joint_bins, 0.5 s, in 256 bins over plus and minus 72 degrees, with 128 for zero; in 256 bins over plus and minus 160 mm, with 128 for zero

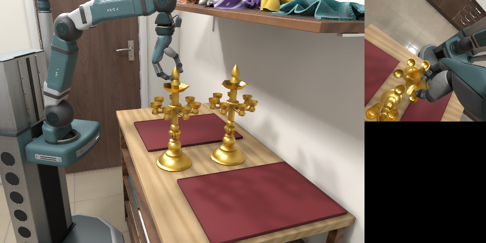R joints -3 8 73 99 161, 523 21 365, 56 22 -80, -74 -29 -60, 27, tips 15 26 124, 21 68 125, 4 67 124. Torso joints 472. Base. Camera 743 -1002 619, -17 91 -39, 98 19 3

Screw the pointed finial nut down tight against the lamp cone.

128 128 128 128 128 100 127 117 129 128 135 129 128 134 129 128 128 128 128
